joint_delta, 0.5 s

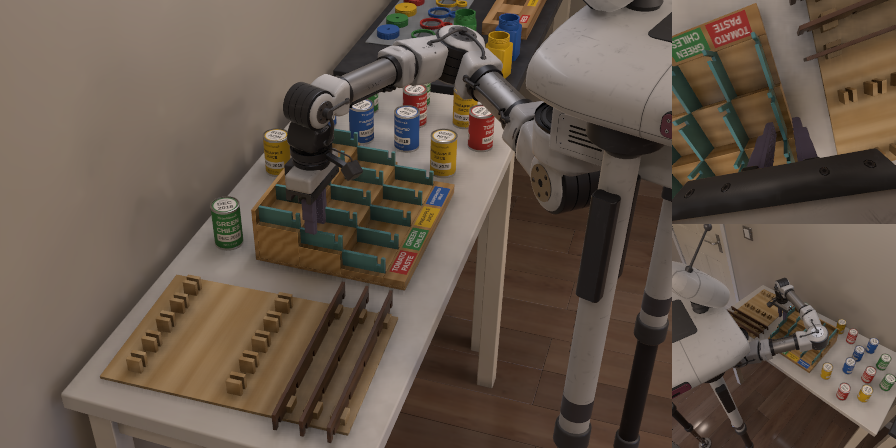R joints 33 99 -80 118 -77 95 -107, 611 192 108, 0 0 -100, -23 97 0, 24. Torso joints 594. Base. Camera -276 1234 1056, 51 -64 -57, -79 -61 -3

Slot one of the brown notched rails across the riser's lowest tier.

R456557528540566482801500 B500500500
